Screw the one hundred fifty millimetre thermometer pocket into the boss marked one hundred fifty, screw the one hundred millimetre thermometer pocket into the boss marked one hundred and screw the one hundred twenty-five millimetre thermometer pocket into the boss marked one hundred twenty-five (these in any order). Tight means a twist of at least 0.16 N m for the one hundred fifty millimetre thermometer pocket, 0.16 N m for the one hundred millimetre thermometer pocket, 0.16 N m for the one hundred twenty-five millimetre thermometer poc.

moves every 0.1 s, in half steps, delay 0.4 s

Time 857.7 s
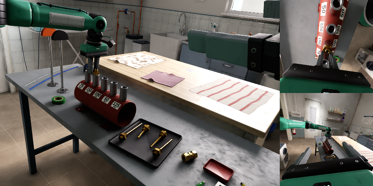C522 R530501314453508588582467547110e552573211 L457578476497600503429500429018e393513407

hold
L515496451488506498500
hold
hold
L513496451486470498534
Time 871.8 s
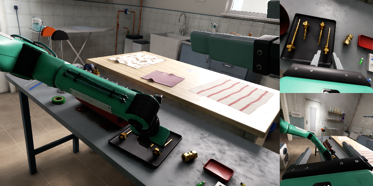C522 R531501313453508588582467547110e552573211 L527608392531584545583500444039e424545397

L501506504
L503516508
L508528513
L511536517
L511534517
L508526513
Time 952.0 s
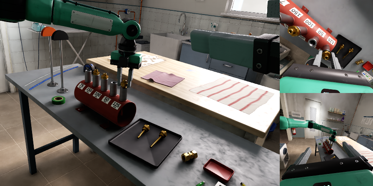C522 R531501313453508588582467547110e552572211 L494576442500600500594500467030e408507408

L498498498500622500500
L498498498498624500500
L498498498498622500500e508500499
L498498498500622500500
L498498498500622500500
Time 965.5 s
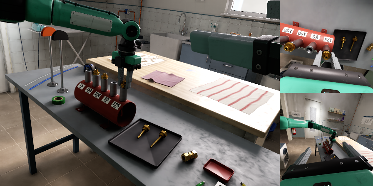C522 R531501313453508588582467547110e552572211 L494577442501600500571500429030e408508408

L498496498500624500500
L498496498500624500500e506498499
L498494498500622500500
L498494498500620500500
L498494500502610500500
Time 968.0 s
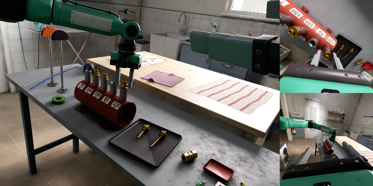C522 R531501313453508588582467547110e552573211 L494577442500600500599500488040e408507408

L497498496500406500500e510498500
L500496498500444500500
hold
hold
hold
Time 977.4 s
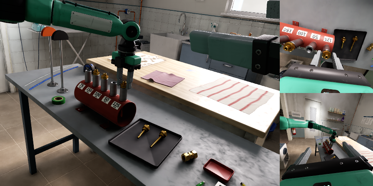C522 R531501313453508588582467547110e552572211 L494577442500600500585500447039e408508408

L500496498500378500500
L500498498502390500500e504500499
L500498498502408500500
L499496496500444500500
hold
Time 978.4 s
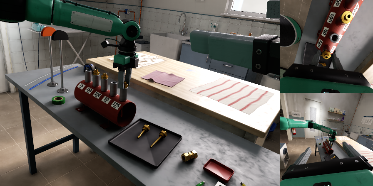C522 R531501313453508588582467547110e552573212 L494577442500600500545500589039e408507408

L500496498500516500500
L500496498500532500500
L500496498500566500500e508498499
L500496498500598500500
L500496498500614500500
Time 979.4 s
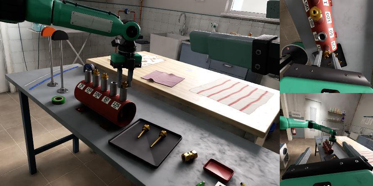C522 R531501313453508588582467547110e551572211 L494577442500600500595500533030e408508408

L497496496500616500500
L497496496500616500500
L497496496500616500500e510498500
L497496496500616502500
L498494498500618502500
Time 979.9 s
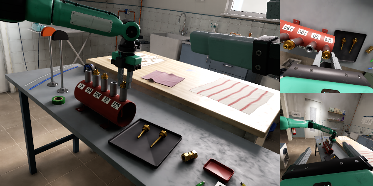C522 R531501313453508588582467547110e552573211 L494577442500600500575500434030e408507408

L498494498500616502500
L498494498500616500500e508498501
L498494498500616500500
L498494498500616502500
L498494498500614502500e508498499
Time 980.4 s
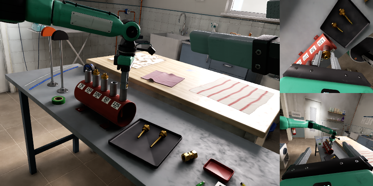C522 R531501313452508588582467547110e551572211 L494577442500600500479500402030e408508408

L498494498500594500500
L498494498500568500500
L498494498500536500500
hold
hold
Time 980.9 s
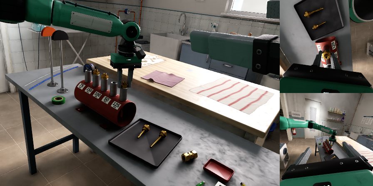C522 R531501313453508588582467547110e552572211 L494577442500600500405500468030e408508408

hold
L498494498500500500510
hold
hold
hold
L500498498500486502500
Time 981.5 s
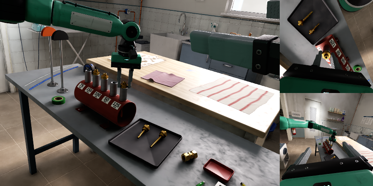C522 R531501313453508588582467547110e552572211 L494577442501600500400500490030e408508408

L500498498500466502500
L499498496500440500500e510498500
L499498496502412500500
L499498496502392500500
L499498496500386500500e506502499
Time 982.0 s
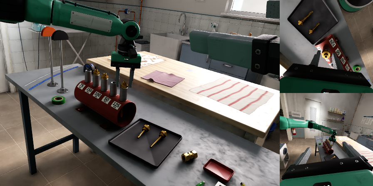C522 R531501313452508588582467547110e552572211 L494577442500600500401500487040e408508408

L500498498500390500500
L500496498500400500500
L497498496500426500460
L498496498500462500500
L500496498e510494500
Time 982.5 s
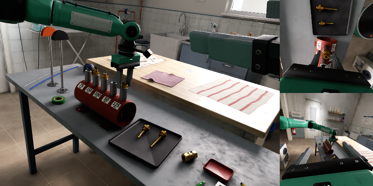C522 R531501313453508588582467547110e551572211 L494577442500600500440500420040e408508408

hold
L500496498500512500500
L500496498500528500500
L500496498500540500500
L500496498500544500500
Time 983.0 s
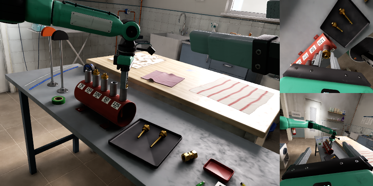C522 R531501313453508588582467547110e551572211 L494577442500600500490500400027e408508408

L500496498500536500500
L500496498500520500500
hold
hold
L499496496500538500500
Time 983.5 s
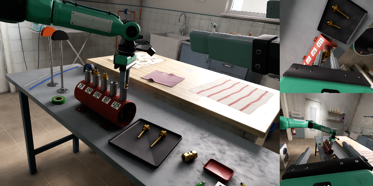C522 R531501313453508588582467547110e552572211 L494577442500600500466500406027e408508408

L499496496500578500500e504498499
L499496496500604500500
L499496496500612500500
L499496496500600500500e506498499
L499496496500580500500
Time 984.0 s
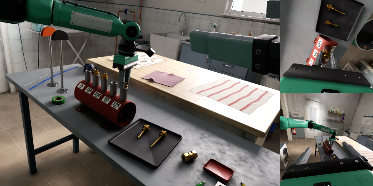C522 R531501313453508588582467547110e552572211 L494577442500600500449500414027e408508408

L499496496500548500500
hold
hold
hold
L497496496500502500517
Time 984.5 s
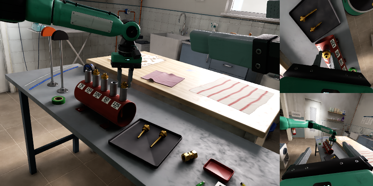C522 R531501313453508588582467547110e552572211 L494577442500600500401500483029e408507408

hold
hold
hold
L500486498
L499468496
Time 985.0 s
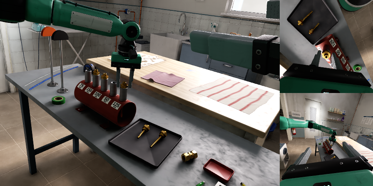C522 R531501313453508588582467547110e552572211 L494577442500600500400500491046e408507408

L496448490504500497534
L489438481509500495500
L482436473517500489500
L474442462524500484500
L468450452529500481500e416484491
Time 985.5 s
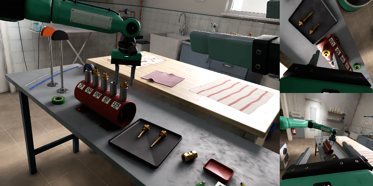C522 R531501313453508588582467547110e552572211 L494573442500600500400500491046e407506408

L468454448531500479500e421482488
L468454450531500479500e425492485
L468454450531500481500e429496483
L473460456526500484500
L481470467518500487500
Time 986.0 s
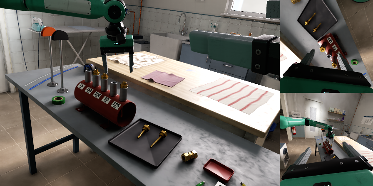C522 R531501313452508588582467547110e552573211 L488558433513597520401515493080e391502407

L489482479511500492500
L495492491
hold
hold
hold
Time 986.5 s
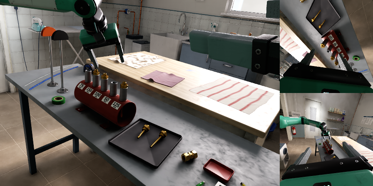C522 R531501313452508588582467547110e552573211 L481549423528587541405532498080e373500403

hold
hold
hold
hold
hold
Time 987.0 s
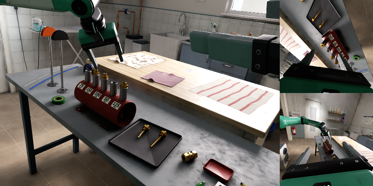C522 R531501313452508588582467547110e552573212 L481549422528586542405532498080e372500403

hold
hold
hold
hold
hold
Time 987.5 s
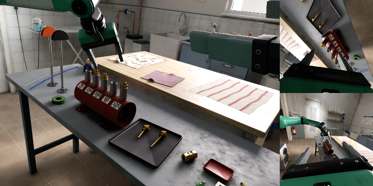C522 R531501313452508588582467547110e552573211 L481549423528586542405532498080e372500403

done
